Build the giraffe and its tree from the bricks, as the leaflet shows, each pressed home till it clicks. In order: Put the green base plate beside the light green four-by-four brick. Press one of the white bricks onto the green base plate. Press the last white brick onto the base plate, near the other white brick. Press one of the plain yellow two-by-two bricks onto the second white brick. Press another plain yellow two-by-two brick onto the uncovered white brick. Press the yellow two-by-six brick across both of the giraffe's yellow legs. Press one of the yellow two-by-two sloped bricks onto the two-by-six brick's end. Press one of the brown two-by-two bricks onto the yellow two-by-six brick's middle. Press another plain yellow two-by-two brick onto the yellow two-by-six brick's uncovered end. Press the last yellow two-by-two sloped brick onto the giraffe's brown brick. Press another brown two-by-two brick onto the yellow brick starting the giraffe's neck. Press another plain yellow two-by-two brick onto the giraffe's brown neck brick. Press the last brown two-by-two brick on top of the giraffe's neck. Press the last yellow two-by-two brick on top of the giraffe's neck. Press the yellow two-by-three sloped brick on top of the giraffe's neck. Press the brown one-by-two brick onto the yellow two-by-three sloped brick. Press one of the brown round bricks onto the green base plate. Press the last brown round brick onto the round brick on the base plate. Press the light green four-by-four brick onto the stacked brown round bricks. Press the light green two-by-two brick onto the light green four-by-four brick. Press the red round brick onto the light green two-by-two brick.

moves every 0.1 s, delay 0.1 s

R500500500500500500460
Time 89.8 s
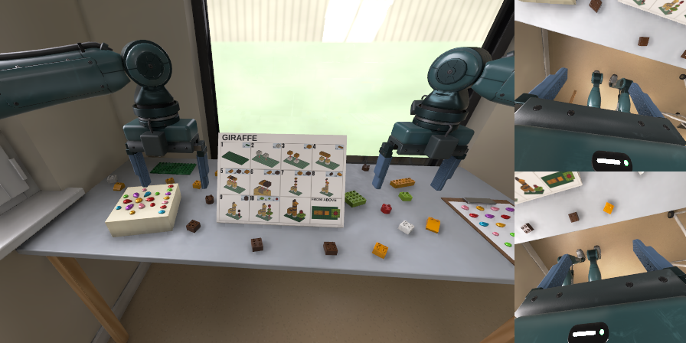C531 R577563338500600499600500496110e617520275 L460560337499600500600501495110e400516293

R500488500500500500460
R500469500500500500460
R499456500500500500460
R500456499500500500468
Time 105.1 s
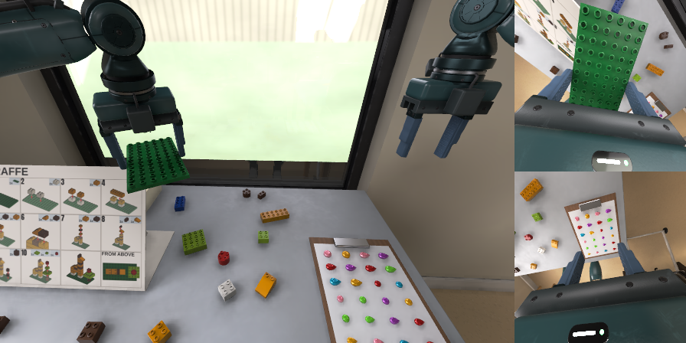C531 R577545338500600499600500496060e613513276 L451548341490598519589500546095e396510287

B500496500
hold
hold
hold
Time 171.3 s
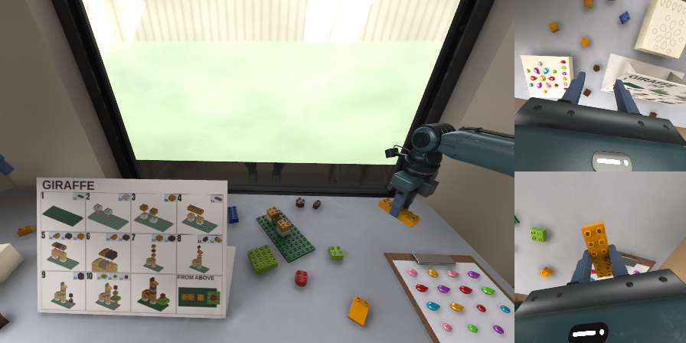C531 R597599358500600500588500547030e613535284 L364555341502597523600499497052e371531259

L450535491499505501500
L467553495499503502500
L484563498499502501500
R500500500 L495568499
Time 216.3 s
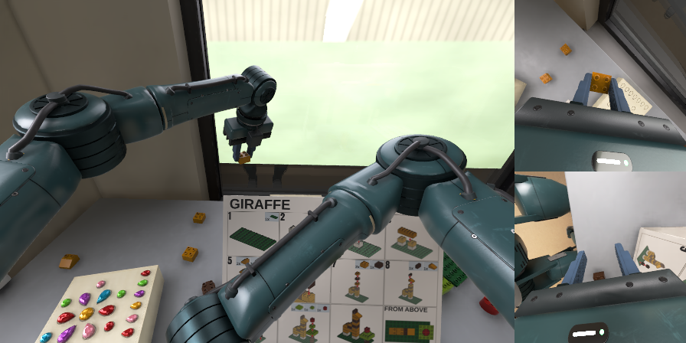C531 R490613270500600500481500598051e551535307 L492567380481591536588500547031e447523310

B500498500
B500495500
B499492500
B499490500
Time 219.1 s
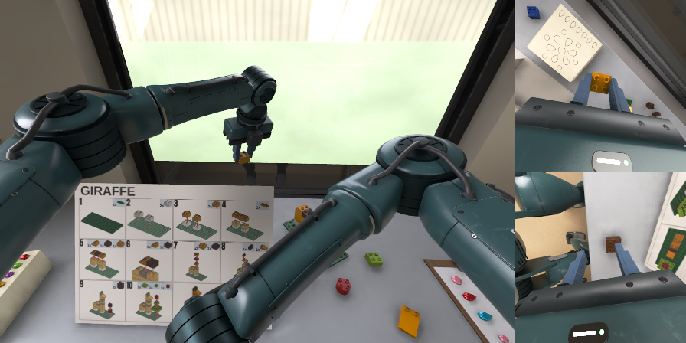C531 R490613270500600500482500598051e550535307 L492567380481591536588500547031e445523310

B497464500
B497467500
B497469500
B497471500
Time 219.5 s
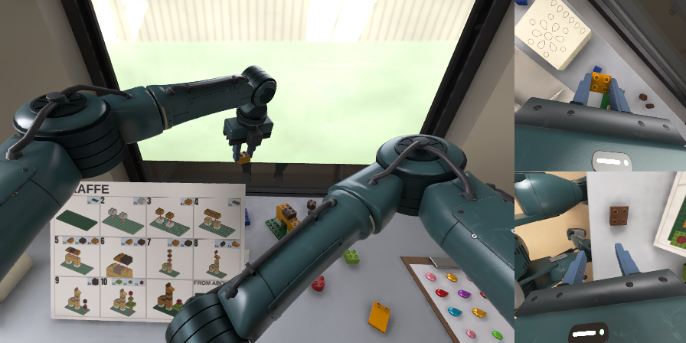C531 R490613270500600500482500598051e550535307 L492567380481591536588500547031e445523310

B498473500
B498476500
B498479500
B498481500
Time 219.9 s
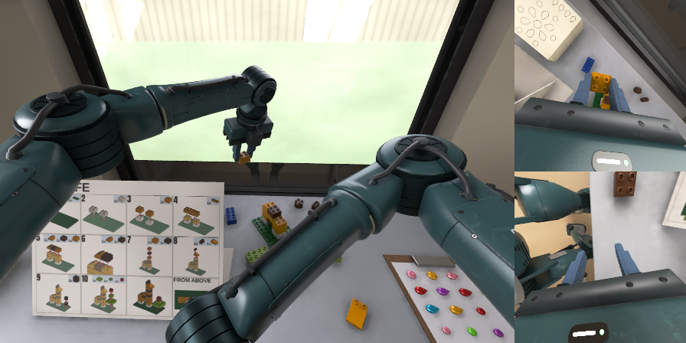C531 R490613270500600500482500598051e550535307 L492567380481591536588500547031e446523310

B498484500
B499486500
B499489500
B499492500
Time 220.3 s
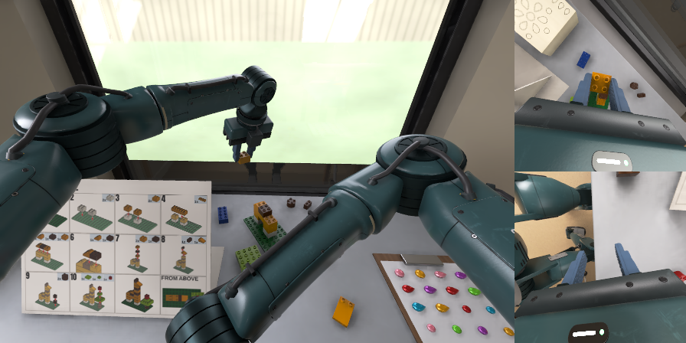C531 R490613270500600500482500598051e551535307 L492567381481591536588500547031e446523310

B499496500
hold
hold
hold
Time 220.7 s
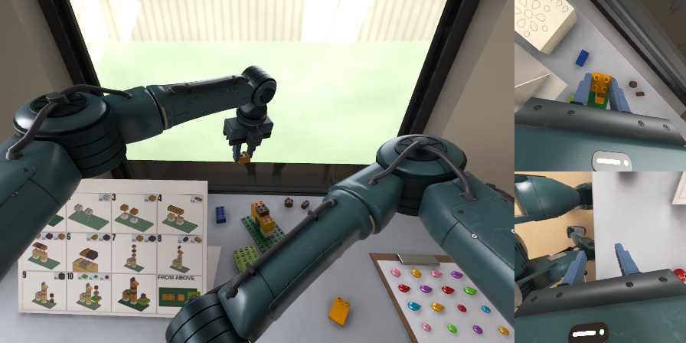C531 R490613270500600500482500598051e552535307 L492567380481591536588500547031e447523310

hold
L508514494
L517528489
L524540484
L527544482
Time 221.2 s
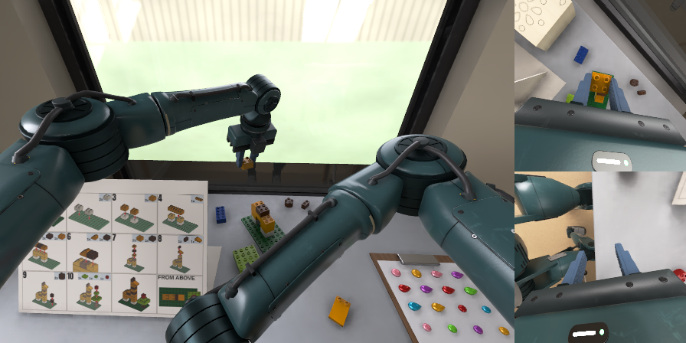C531 R490613270500600500482500598051e552535307 L495573378481591536588500547031e447525310

L527547481e512518502
L526547483
L520540487
L514534490
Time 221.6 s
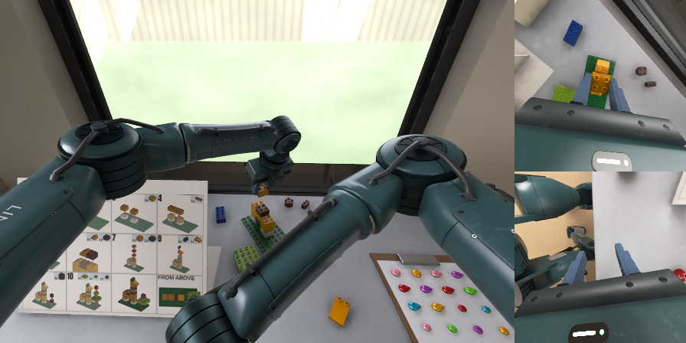C531 R490613270500600500482500598051e551535307 L506592371480591536588500547031e453533311

L507519495
L502507498
hold
hold
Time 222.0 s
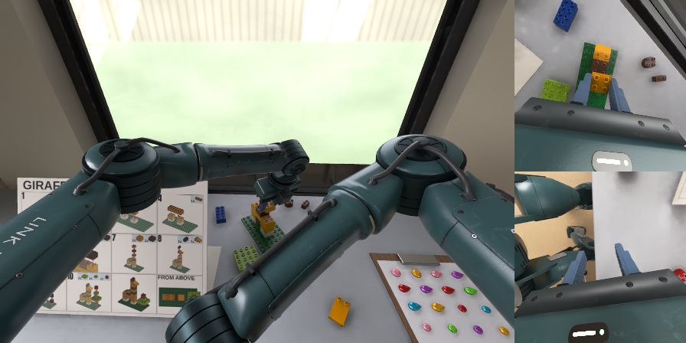C531 R490613270500600500482500598051e551535307 L510601368481591536588500547031e455538311

L500500500
hold
L500502497
L501506493500501500500
L501510492
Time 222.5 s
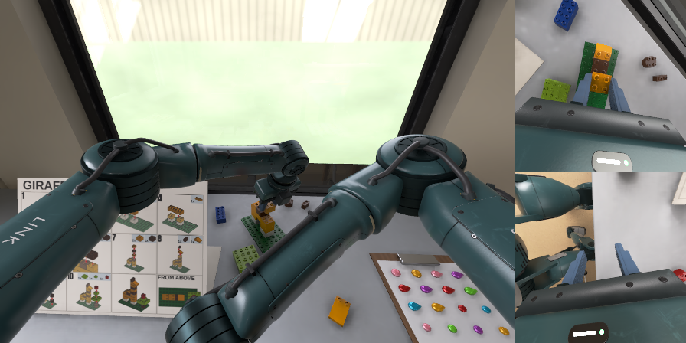C531 R490613270500600500482500598051e551535307 L510601368481591536588500547031e455538312

L501513495
L500513499
L500511500
L499508501
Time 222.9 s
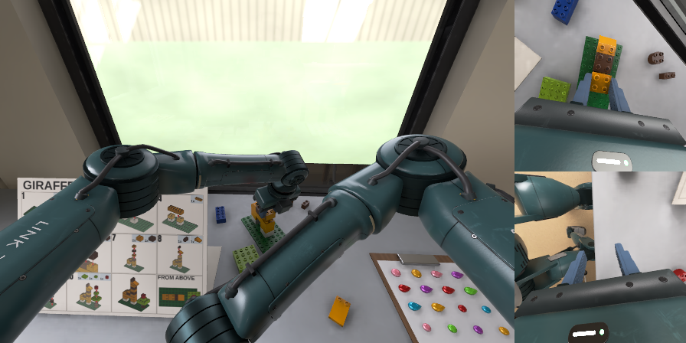C531 R490613270500600500482500598051e552535307 L510606366481591536589500546031e454541312

L499507501
L500508501
L500510500
L500513499e502503500
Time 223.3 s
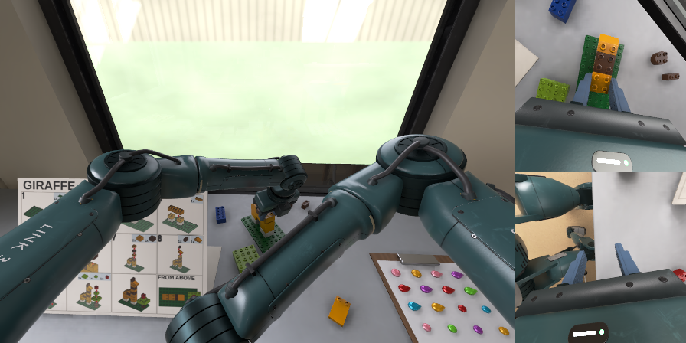C531 R490613270500600500482500598051e552535307 L510609366481591536589500546031e455543312

L500516499
L500516499
hold
L500512499
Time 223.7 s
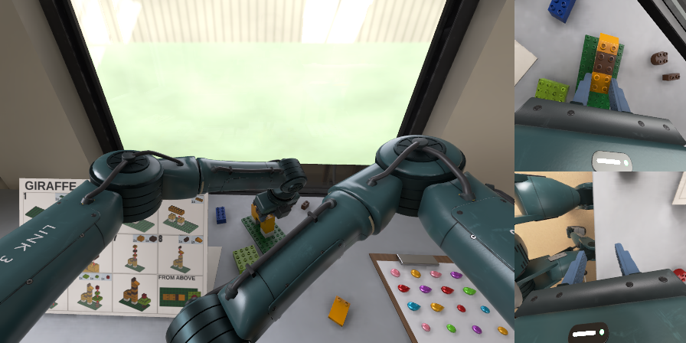C531 R490613270500600500482500598051e552535307 L510610367481591538589500546031e455543312

L500505499
L500501499
hold
hold
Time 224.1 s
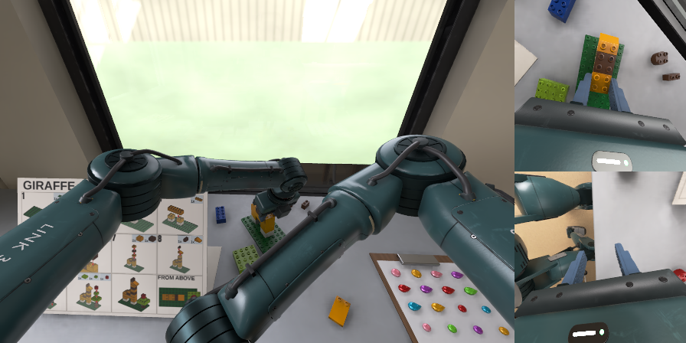C531 R490613270500600500482500598051e551535307 L509610366481591537589500546031e455542312

hold
hold
L500501500499500500521
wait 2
L500499500
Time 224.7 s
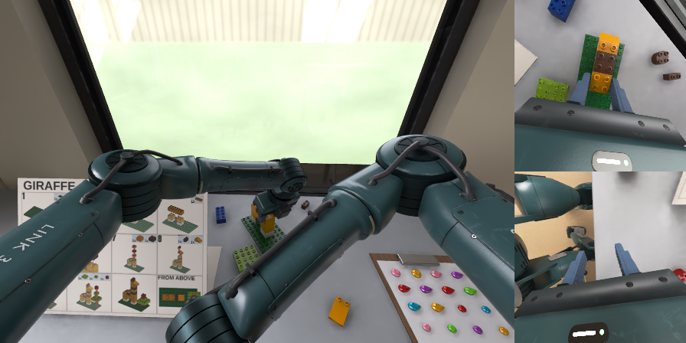C531 R490613270500600500482500598051e552535307 L510610366481591537589500546036e455543312

hold
hold
L500492500
L500478500
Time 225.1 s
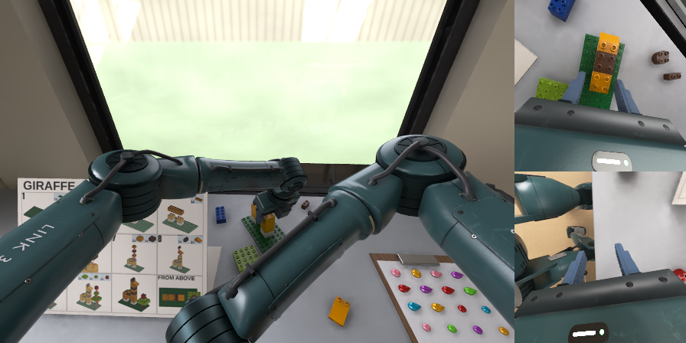C531 R490613270500600500482500598051e551535307 L510610366481591536589500546052e455543312

L500462499
L500450497499498499500e496472498
L496445489497495498500e491468497
L490446478495492497500
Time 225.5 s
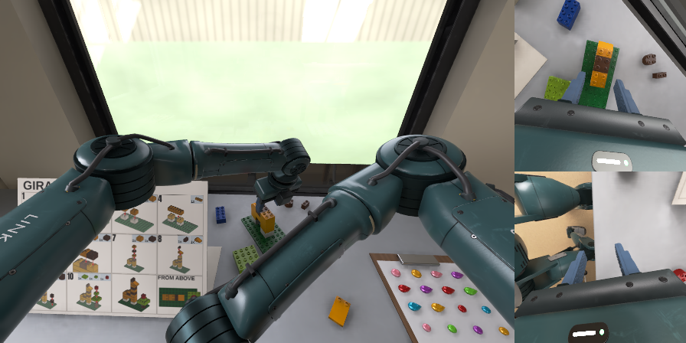C531 R490613270500600500482500598051e551535307 L510596365481591536588500547052e453535311

L482458461493488495500
L475474444491483494500
L470489434490480493500e452490495
L468498432491478492500e450496493
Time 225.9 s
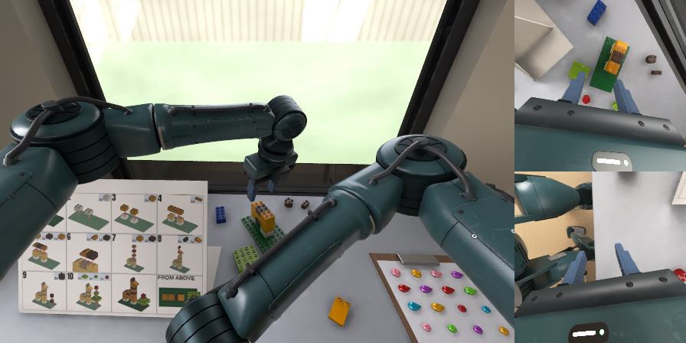C531 R490613270500600500482500598051e552535307 L503578350482595524579499561052e441525310

L466502434492477492500e448500490
L464503442493477492500e450504487
L458502452493477493500e447505482
L453501464494476493500e444506476
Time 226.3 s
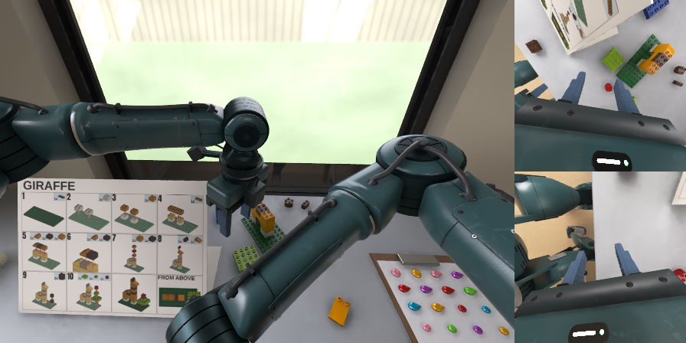C531 R490613270500600500482500598051e552535307 L488577324488599510556499583052e420524306

L450501476496477494500e443506470
L447500486497477495500
L445499492498478496500
L444499495499478497500
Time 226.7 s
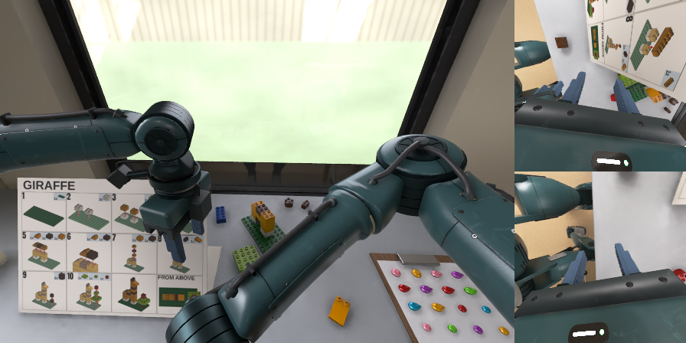C531 R490613270500600500481500598051e552535307 L468577313496600502526499596052e397527294

L443499496499479498500
L440498497499479499500
L439498497500479499500
L439498497500479500500
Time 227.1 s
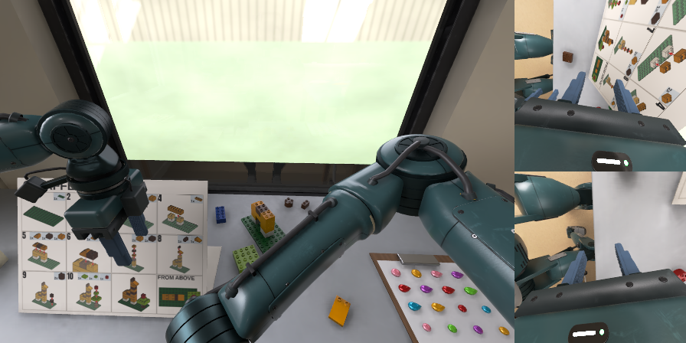C531 R490613270500600500482500598051e552535307 L444576311500600500495500600052e378532275

L437498497500478501500
L437498497499479501500
L436498497499479501500
L435498496499479502500
